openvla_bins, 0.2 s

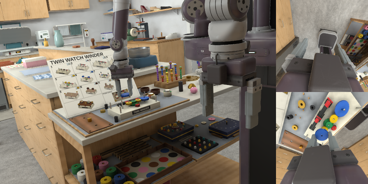R -58 5 1132, 11 96 27, 98 -7 -16, 41. L 191 49 529, 11 96 26, -60 -15 79, 94. Base. Camera 401, -10 -96 -26

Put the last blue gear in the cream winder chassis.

118 135 115 130 133 130 85 128 128 128 128 128 128 255 128 128 128
